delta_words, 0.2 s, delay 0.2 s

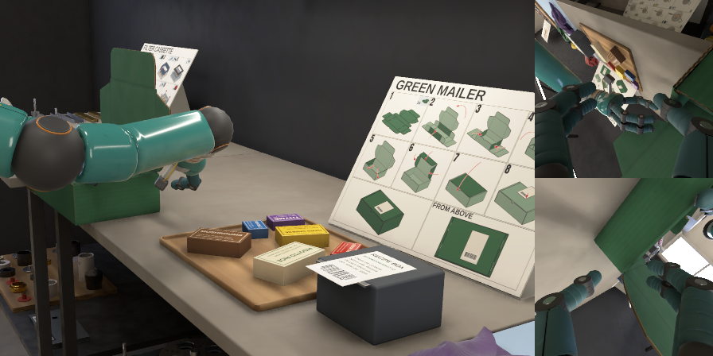R -195 297 1306, -46 47 76, -79 -61 -10, 58, tips 0 -38 145, 12 38 146, -12 37 146. L -310 270 1227, 87 39 -29, -6 67 74, 72, tips 0 47 144, 12 -43 145, -12 -43 146. Base. Camera 385, 0 23 97, 100 -1 0

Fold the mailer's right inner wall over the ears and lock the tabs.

R left 16 up 22 near 26 tipnear 24 cw 15 tipright 5 close 8t500503500i500496500m500496500 L left 2 down 15 away 5 tipnear 2 ccw 1 tipleft 1 open 18t500517498i500500500m500500500 B500500500
